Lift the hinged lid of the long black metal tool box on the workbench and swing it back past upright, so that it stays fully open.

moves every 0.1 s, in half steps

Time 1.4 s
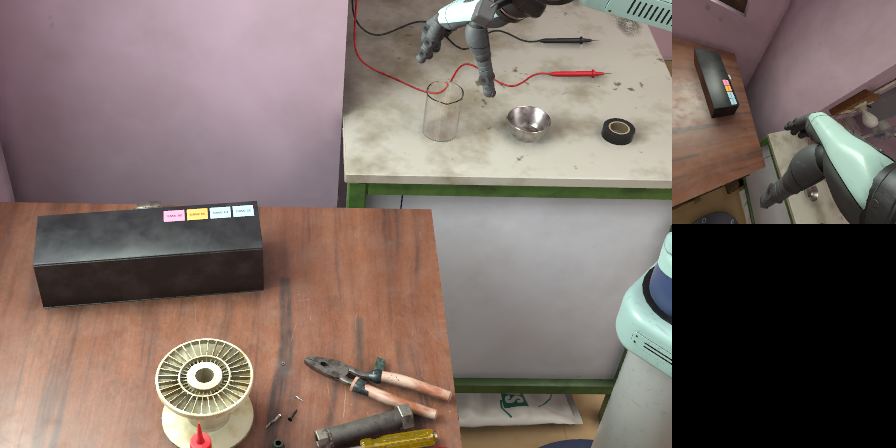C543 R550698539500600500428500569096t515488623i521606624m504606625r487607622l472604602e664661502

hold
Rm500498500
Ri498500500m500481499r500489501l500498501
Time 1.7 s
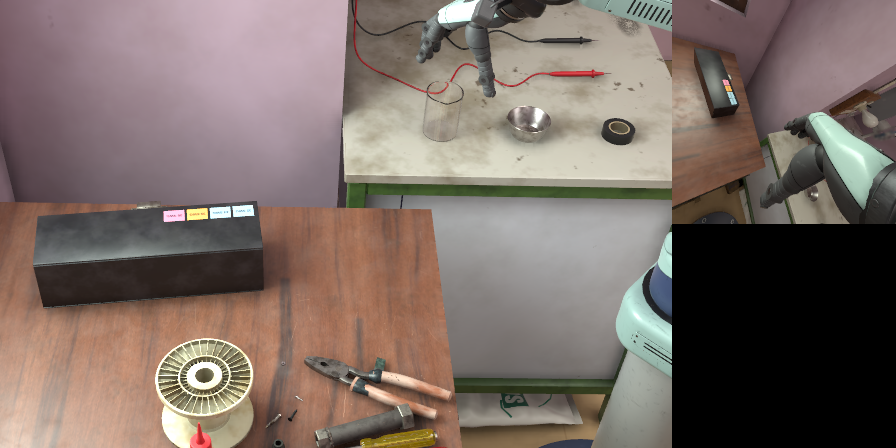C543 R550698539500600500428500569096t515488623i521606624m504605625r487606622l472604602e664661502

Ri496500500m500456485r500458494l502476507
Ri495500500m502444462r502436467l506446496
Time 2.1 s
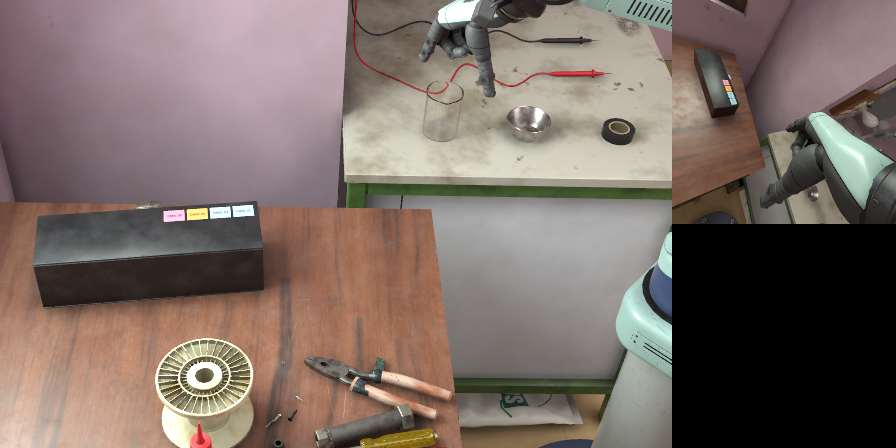C543 R550698539500600500428500569072t515488623i516604624m506545586r490540582l478542588e664661502

Rr501496475l502487462
Rm500499493l500501484
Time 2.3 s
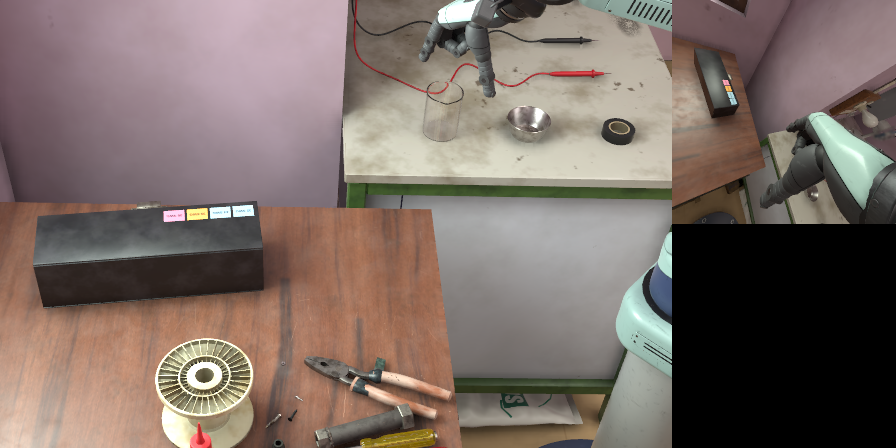C543 R550698539500600500428500569072t515488623i516605624m506544579r490540570l478539566e664661502

Rt500501500i499499500m500500496r500500496l501500495
R482506502502496502500t500511501i499489501l501500497
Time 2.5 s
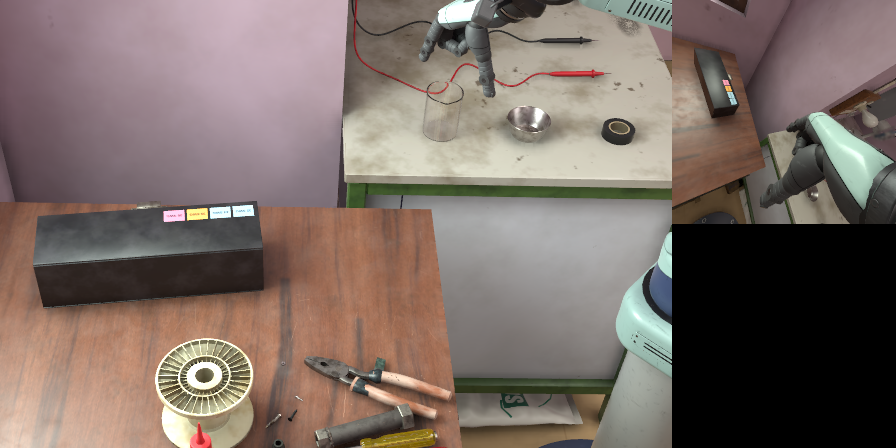C543 R550698539500600500428500569070t515489623i515604624m506544575r490540567l479539561e664661502

R453518508503490508500t500512501
R426528513504484513500t500515501i500485501l500500499
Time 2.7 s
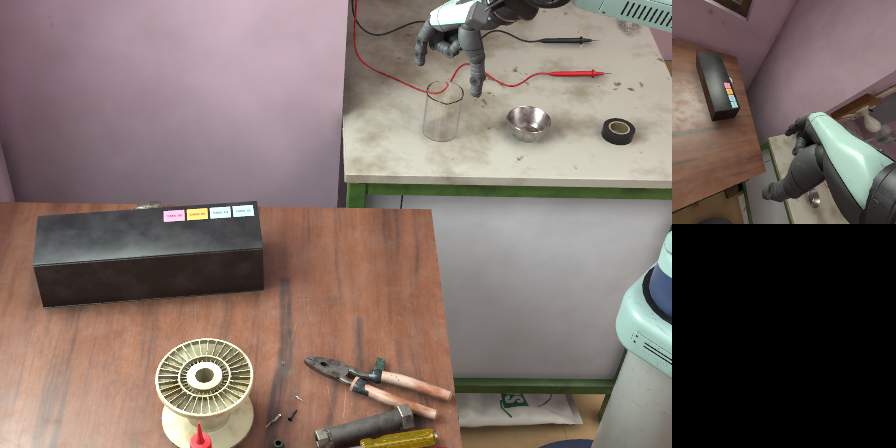C543 R545700540498600501426498567056t515498624i515595625m506544575r490540566l479539560e663660504

R413534515504480515500t500513500i500487500
R410536513504478517500t500506500i500498500e450496526
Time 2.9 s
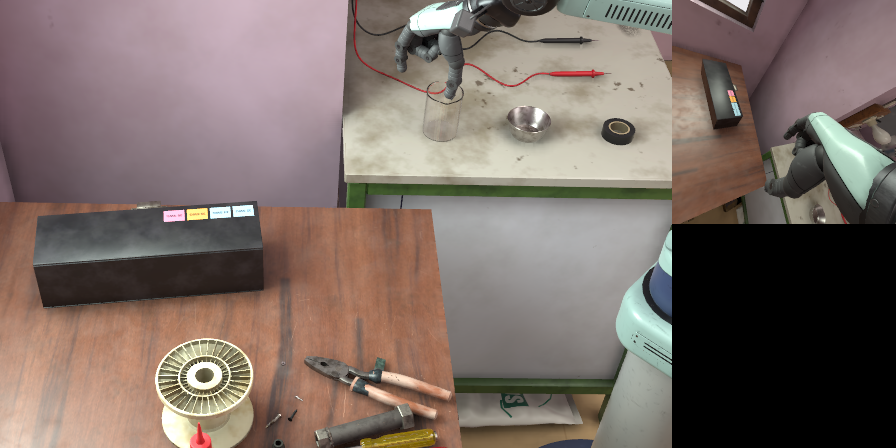C543 R538703541494600502422494562044t515506624i515586625m506544575r490540566l479539560e660659509

R401540514504476519500t500512500i501489500m500500498r500500499l500500499e432508479
R391546516506476519500t500504500i500496500m500500499r500500501l501500500e416518451
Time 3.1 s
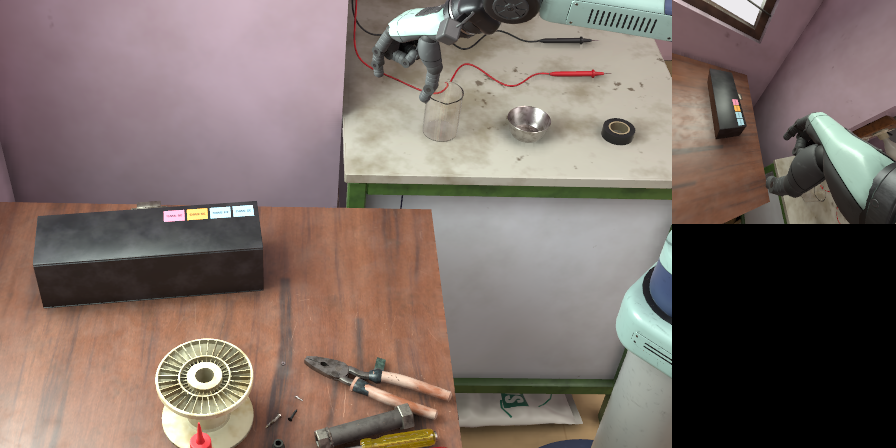C543 R529706542488599502418489557038t515510624i515584626m506544574r490540565l478539559e655659509

R382552521507474521500t500513499i501486499m500500499r500500499l500500499e404522461
R378556521507472521500t499500500i499500500m500500501r500500501l501500500e403520486
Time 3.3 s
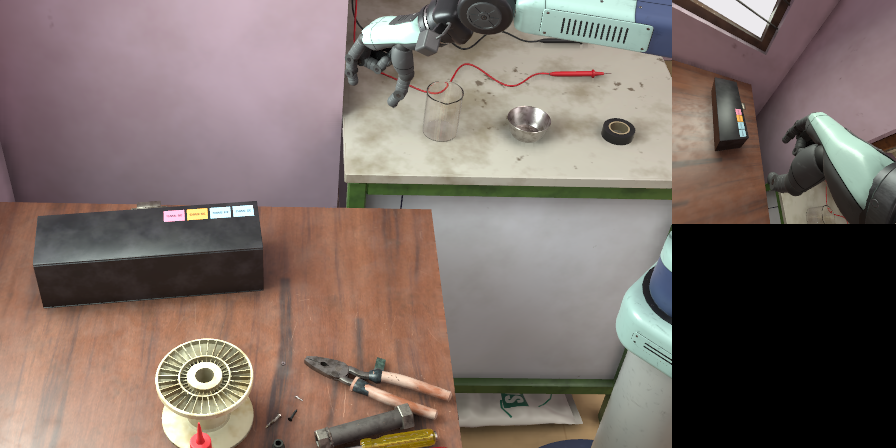C543 R519710544483598503415483550030t515516624i515577625m506544574r490540565l479539559e647661504

R378560521507472523500t500499500i500502500e404518508
R378562521507472523500
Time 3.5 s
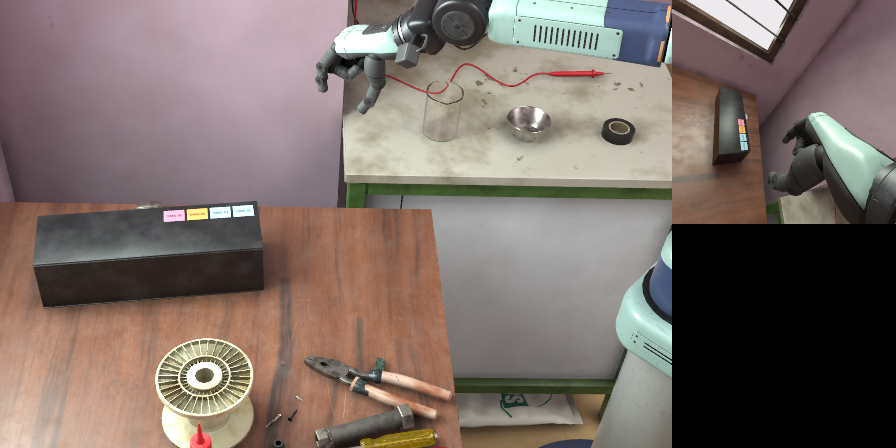C543 R508715545477597504412477542034t515513624i515581625m506544574r490540566l479539559e639662504

R380566521507472523500e401524530
R380566521507472523500e399530535
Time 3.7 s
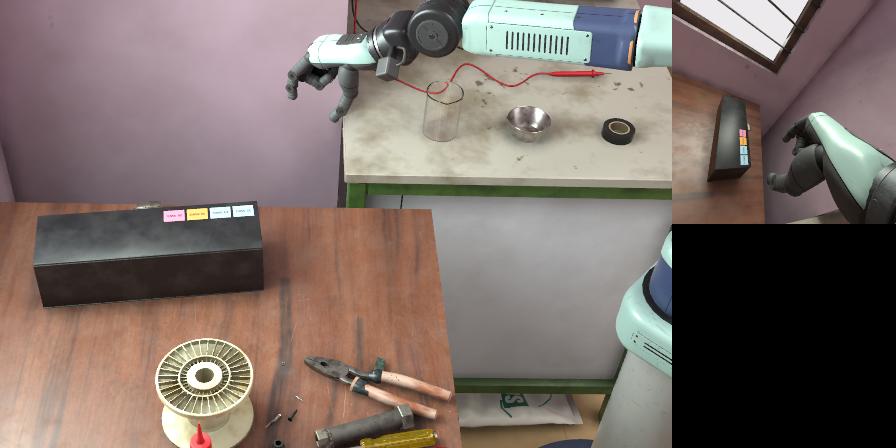C543 R498720547470595503411471534035t515512624i515582625m506544574r490540566l479539559e630664507

R382570521505472523500e398534543
R382572521505472523500e400538560
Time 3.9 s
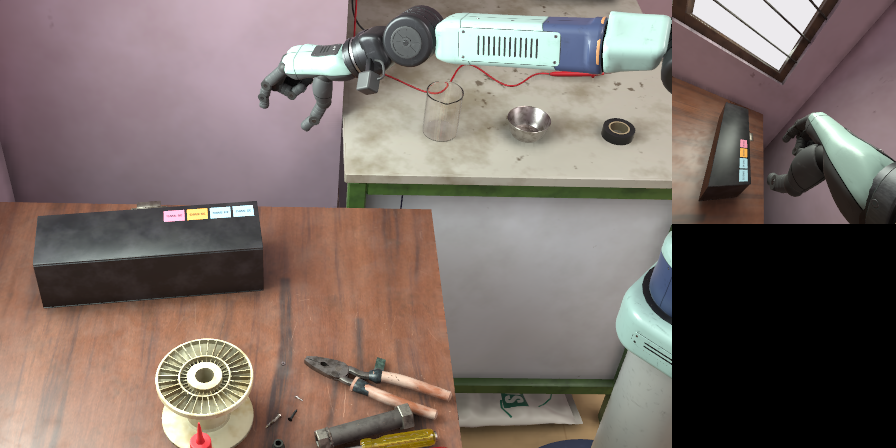C543 R488726548464593502410465526035t515512624i515582625m506544574r490540566l479539559e622667509

R390572522505474523500e402542556
R400570522505476521500e406552542
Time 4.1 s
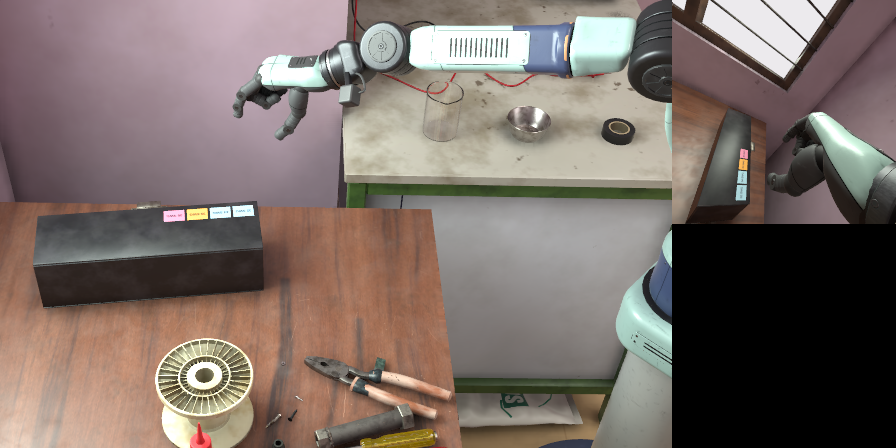C543 R478732550458591500411459518035t515512624i515582625m506544574r490540566l479539559e613671514

R405568520505476521500e404562528
R401574520505474521500e395580517
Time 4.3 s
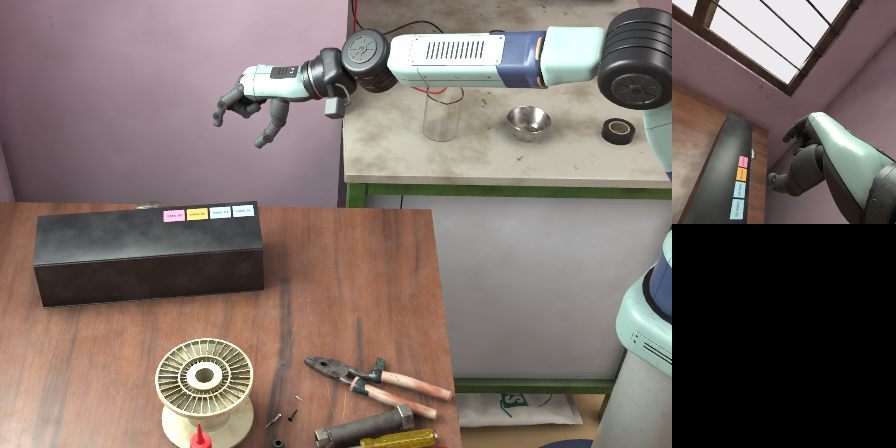C543 R470738551454589499412454511035t515512624i515582625m506544574r490540566l479539559e605675517

R396580521507474521500e386602508
R395586521507472523500e381624501
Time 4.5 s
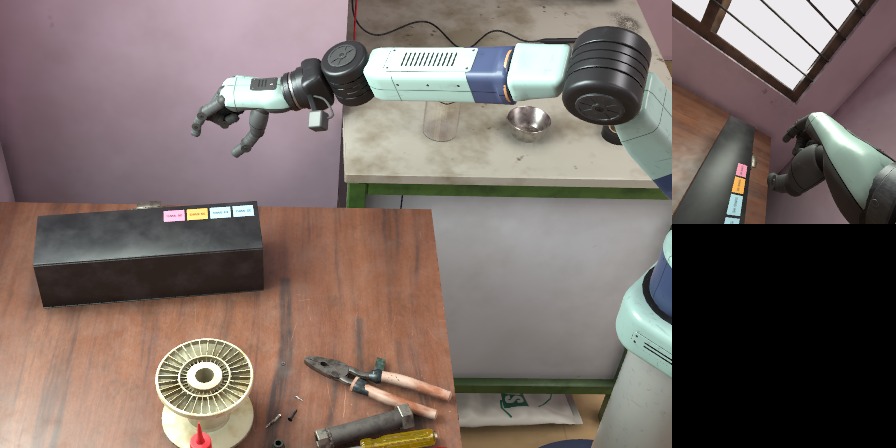C543 R461745553449586497414449504035t515512624i515582625m506544574r490540566l479539559e595683518

R399586517507474523500e385638497
R411578515505476521500e401638501
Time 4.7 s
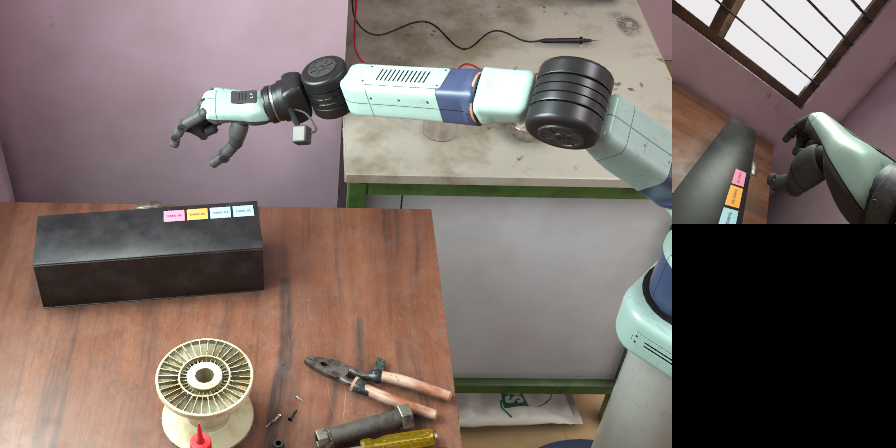C543 R452752554444583494417444496035t515512624i515582625m506544574r490540566l479539559e585694517

R430564509504480517500e425622504
R453544506503486510500e451588504
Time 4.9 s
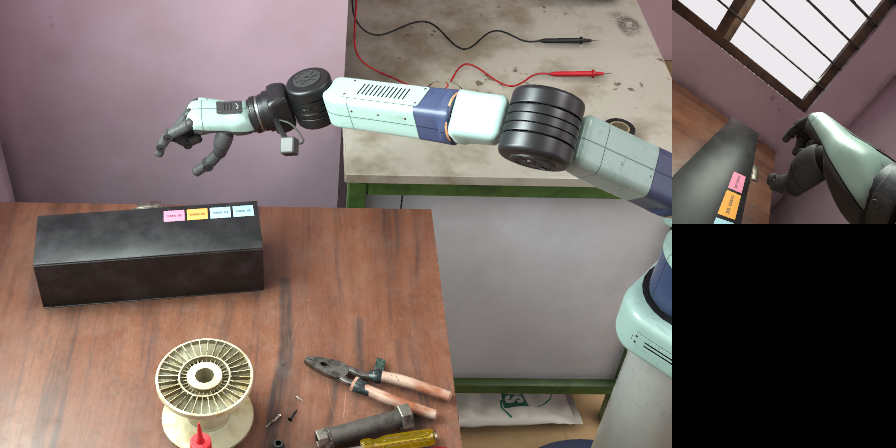C543 R446757555441580492420440491035t515512624i515582625m506544574r490540566l479539559e578705518

R474528501501492506500e471554502
R488512500501496504500
